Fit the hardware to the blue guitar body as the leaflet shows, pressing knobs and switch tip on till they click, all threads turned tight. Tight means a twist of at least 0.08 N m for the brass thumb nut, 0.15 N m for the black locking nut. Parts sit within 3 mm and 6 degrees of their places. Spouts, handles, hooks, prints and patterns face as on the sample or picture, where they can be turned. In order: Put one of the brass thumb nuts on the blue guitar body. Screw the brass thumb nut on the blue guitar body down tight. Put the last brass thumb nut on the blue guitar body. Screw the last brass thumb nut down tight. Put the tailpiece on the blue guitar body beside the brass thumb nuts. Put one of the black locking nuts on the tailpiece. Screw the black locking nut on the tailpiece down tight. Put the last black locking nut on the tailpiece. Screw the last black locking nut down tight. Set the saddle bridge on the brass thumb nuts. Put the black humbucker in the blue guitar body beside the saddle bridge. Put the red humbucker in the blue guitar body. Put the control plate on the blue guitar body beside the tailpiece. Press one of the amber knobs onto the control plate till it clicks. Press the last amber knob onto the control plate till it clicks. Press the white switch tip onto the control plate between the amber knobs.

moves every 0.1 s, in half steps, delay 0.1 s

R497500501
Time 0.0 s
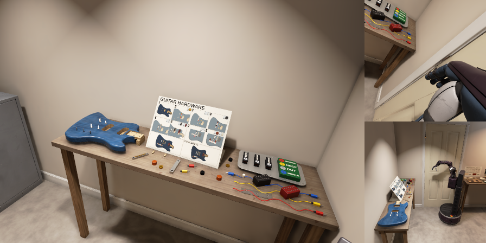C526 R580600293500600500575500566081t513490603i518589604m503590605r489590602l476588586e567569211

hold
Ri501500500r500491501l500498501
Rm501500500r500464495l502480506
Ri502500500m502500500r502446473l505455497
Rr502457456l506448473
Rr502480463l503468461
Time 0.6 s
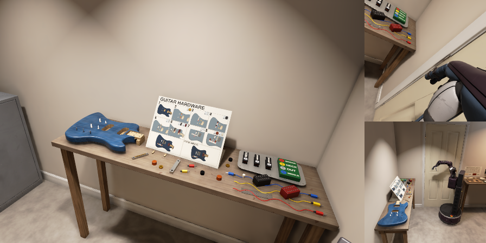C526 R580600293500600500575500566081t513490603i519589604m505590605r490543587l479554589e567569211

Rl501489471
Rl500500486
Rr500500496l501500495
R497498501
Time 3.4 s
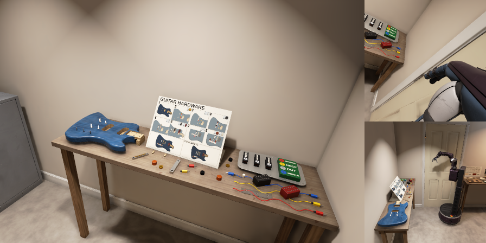C526 R580553293500600500575500566081t513489603i520589604m505590605r492533556l482532551e566523211

R499456502e500454500
R497454501e500454500
R497454501e500454500
R497456501e500454500
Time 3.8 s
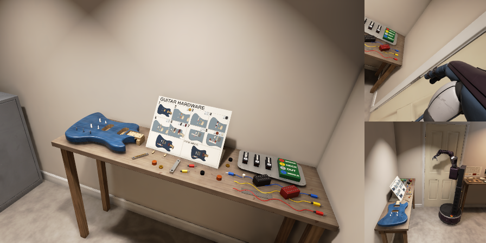C526 R580544293500600500575500566081t513489603i520589604m505590605r492533556l482532551e566514211

R497454501e500454500
R497456501e500456500
R497454501e500456500
R497454501e500456500
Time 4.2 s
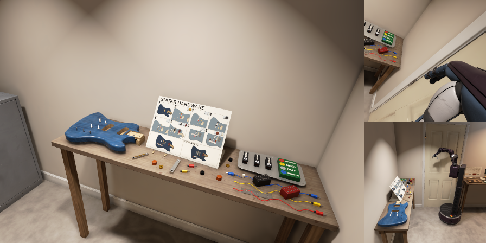C526 R580537293500600500575500566081t513489603i520589604m505590605r492533556l482532551e566508211

R497454501e500456500
R497458501e500456500
R497458501e500456500
R497458501e500456500
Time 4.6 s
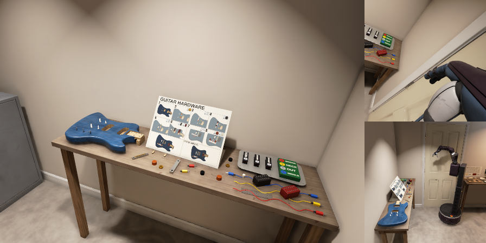C526 R580528293500600500575500566081t513489603i520589604m505590605r492533556l482532551e566499211

R497456501e500456500
R497454501e500456500
R497454501e500456500
R497456501e500456500
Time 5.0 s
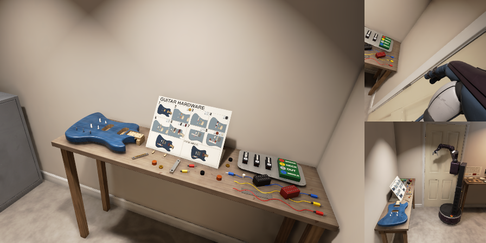C526 R580519293500600500575500566081t513489603i520589604m505590605r492533556l482532551e566490211

R497458501e500456500
R497460501e501456498
R497466501e503456497
R497476501e503464499
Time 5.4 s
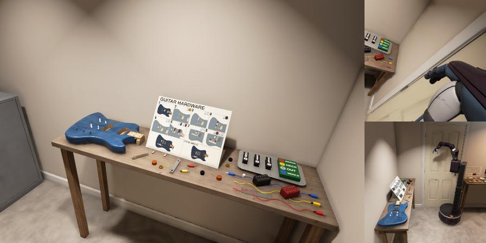C526 R580511293500600500575500566081t513489603i520589604m505590605r492533556l482532551e566481211

R497482501e501476498
hold
hold
hold
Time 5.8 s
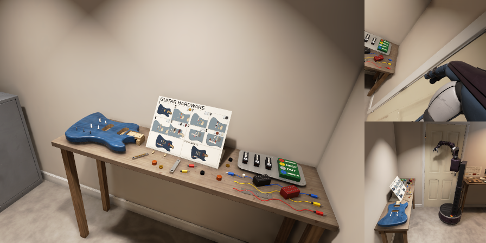C526 R580507293500600500575500566081t513489603i520589604m505590605r492533556l482532551e567476211

hold
hold
B501502501
B502506502
B505513504
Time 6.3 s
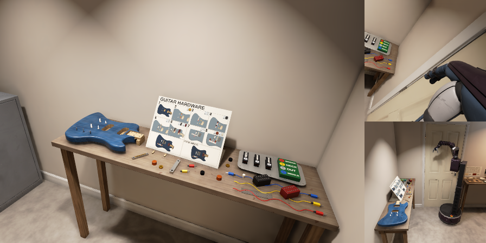C526 R580507293500600500575500566081t513489603i520589604m505590605r492533556l482532551e567476211

B507520505
B510528508
B511534510
B514539512
